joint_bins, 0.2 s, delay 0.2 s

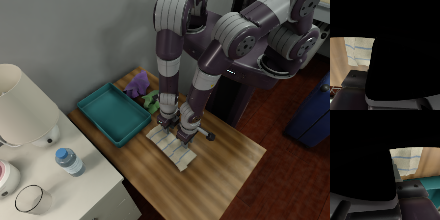R joints -26 57 21 101 -7 1 -57, 362 -40 29, 0 0 -100, 100 1 0, 26. L joints -23 32 70 66 1 13 -68, 360 64 28, -1 0 -100, -100 0 1, 26. Torso joints 815. Base. Camera 706 275 790, -43 -42 -80, -68 73 -2

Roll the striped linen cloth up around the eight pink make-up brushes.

136 122 127 131 129 133 119 92 138 122 126 132 128 133 118 93 128 128 128 128
